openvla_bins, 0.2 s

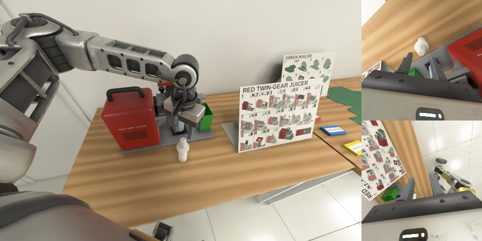R 390 5 216, -1 71 71, 12 70 -70, 38. L 8 39 417, -1 70 71, -84 -39 38, 46. Base. Head 18 45. Camera 514, 0 -71 -71

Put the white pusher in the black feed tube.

128 128 128 128 128 128 88 128 130 130 128 129 128 107 128 128 128 128 128
